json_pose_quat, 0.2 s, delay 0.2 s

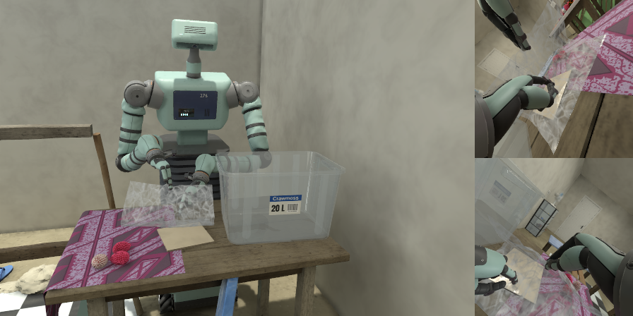R 481 -138 746, 39 22 -90, 91 7 41, 0, tips 11 36 105, 14 45 106, 5 38 53. L 451 -70 636, 27 -11 -96, -81 51 -29, 0, tips 28 -66 79, 24 -93 102, 5 -34 53. Camera 1529 -192 1109, -93 26 -24, 26 97 2
{"right": {"position": [0.481, -0.138, 0.746], "rotation": [0.072, 0.648, 0.726, 0.217], "gripper": 0.000, "thumb": [0.011, 0.036, 0.105], "index": [0.014, 0.045, 0.106], "middle": [0.005, 0.038, 0.053]}, "left": {"position": [0.451, -0.070, 0.636], "rotation": [0.092, -0.483, 0.863, -0.115], "gripper": 0.000, "thumb": [0.028, -0.066, 0.079], "index": [0.024, -0.093, 0.102], "middle": [0.005, -0.034, 0.053]}}

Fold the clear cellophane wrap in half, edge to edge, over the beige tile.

{"right": {"thumb": [0.014, 0.051, 0.100], "index": [0.017, 0.029, 0.100]}, "left": {"position": [0.459, -0.076, 0.633], "rotation": [0.092, -0.482, 0.863, -0.117]}}
